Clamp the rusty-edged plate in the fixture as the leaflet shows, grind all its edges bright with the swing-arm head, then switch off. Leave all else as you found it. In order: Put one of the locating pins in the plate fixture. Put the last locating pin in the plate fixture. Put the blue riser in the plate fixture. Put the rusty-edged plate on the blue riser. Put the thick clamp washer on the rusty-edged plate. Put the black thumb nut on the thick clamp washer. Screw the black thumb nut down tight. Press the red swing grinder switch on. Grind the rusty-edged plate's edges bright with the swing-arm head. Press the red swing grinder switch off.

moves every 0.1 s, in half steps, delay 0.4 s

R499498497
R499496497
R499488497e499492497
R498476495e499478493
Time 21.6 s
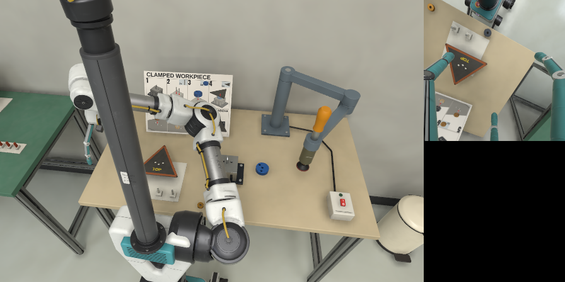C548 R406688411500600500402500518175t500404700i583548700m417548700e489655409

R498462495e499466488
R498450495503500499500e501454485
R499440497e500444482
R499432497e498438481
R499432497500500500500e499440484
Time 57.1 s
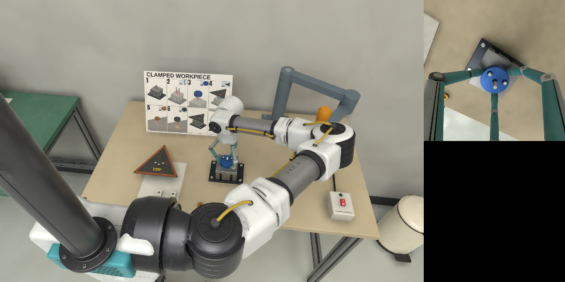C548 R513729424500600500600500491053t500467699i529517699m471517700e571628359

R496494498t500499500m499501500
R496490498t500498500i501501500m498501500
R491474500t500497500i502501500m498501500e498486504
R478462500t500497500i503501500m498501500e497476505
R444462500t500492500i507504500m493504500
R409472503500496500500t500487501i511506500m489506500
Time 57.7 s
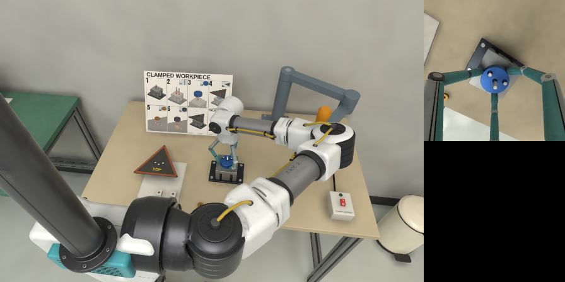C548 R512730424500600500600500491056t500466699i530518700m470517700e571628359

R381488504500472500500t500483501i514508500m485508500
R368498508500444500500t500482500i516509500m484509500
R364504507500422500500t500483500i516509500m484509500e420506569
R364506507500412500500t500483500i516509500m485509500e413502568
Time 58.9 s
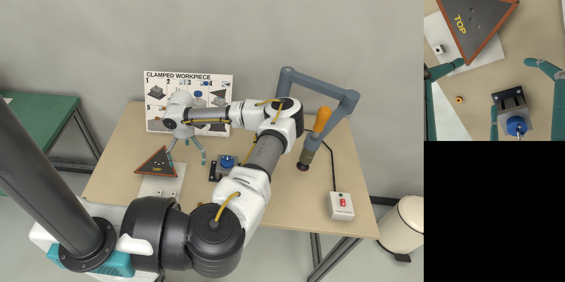C548 R468726427500600499579500561135t500426700i564537700m436537700e543627382

R432518501500438500500
R462524500
R483520498
hold
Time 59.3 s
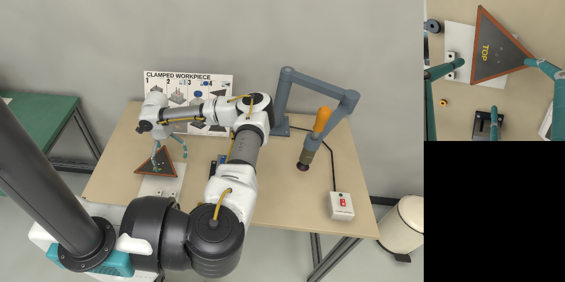C548 R447727429500600500539500592135t500426700i564537700m435537699e525628389

hold
R496500498502500501500
R498498499
hold
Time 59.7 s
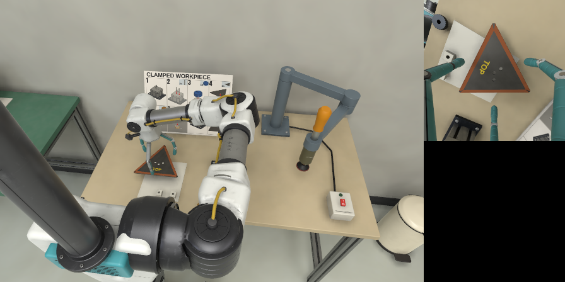C548 R438731429500600499513500599136t500426700i564537700m435537699e517630391

hold
R499512497
R499528497
R499542497
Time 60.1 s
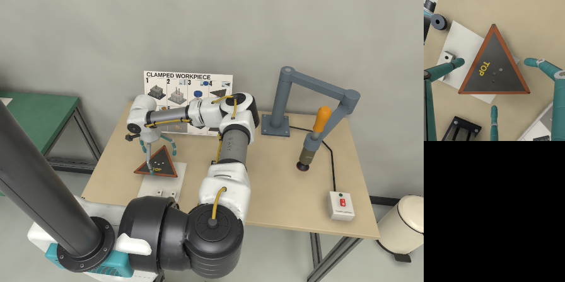C548 R438731429500600500513500599136t500426700i564537700m435537699e517631391

R499546497
R499540497
R499532497
hold
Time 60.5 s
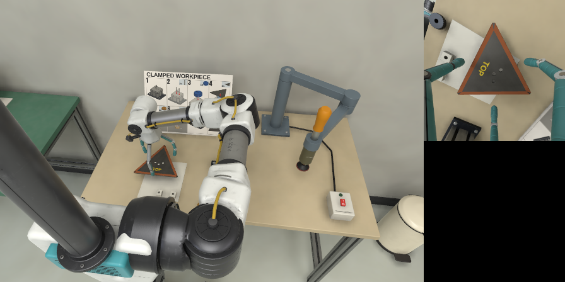C548 R438733429500600500513500599136t500426700i564537700m435537699e517632391

hold
hold
hold
Rt500505500i496498500m506497500
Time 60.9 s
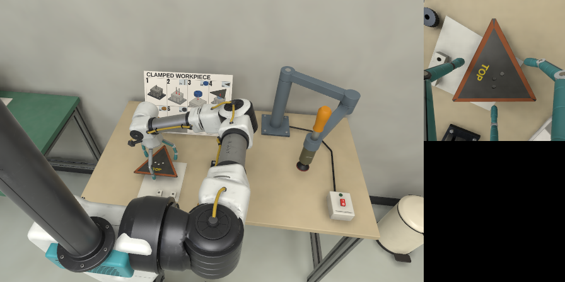C548 R438740429500600500513500599136t500426700i564537700m435537699e516636391

Rt500511500i491495500m510494500
Rt500511500i491494500m511494500
Rt500510500i491494500m505497500
Rt500505500i496498500m505498500
Rt500501500i500500499m501499500
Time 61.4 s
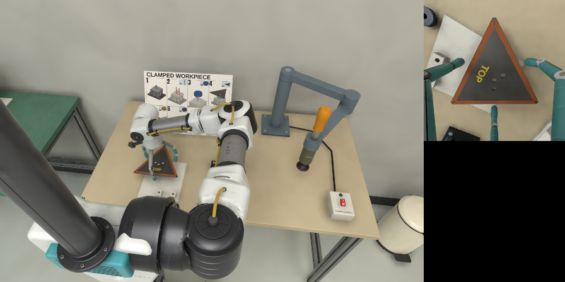C548 R438741429500600500513500599134t500427700i564537700m436536699e516637390

Rt500504500i494497500m507496500
Rt500509500i488493500m512493500
R498494499t500511500i486492500m514492500
R496484498
R498470499m512493500
R498452499i488492500
R505436498e514458503
R514420494
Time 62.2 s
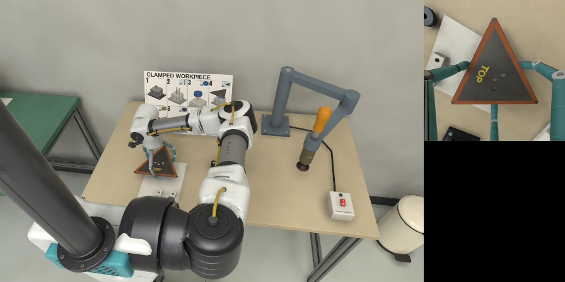C548 R438741429500600500513500599109t500439699i553531699m448530699e516637390

R534416495
R557418493
R582428493
R605440493
